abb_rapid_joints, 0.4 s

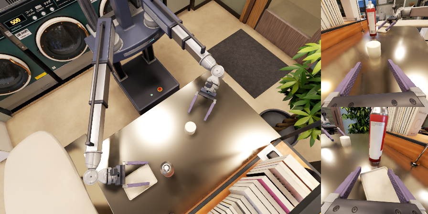R joints 33 208 208 68 -93 89, 848 -420 30, 46 80 -37, 87 -50 0, 80. L joints -1 97 125 65 -66 101, 765 -44 26, 39 -83 -39, -91 -42 0, 80. Torso joints 510. Camera 961 -337 909, -36 17 -92, 57 82 -7
T_ROB_R: MoveAbsJ [32.7,208.3,208.3,68.1,-92.6,88.9], vmax, fine, tool0;
T_ROB_R: g_MoveTo 80.0;
T_ROB_L: MoveAbsJ [-1.4,97.3,125.1,64.7,-65.9,101.0], vmax, fine, tool0;
T_ROB_L: g_MoveTo 80.0;
Set_torso [510.4];

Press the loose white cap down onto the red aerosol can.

T_ROB_L: MoveAbsJ [-4.6,106.4,133.9,64.1,-63.0,102.5], vmax, fine, tool0;
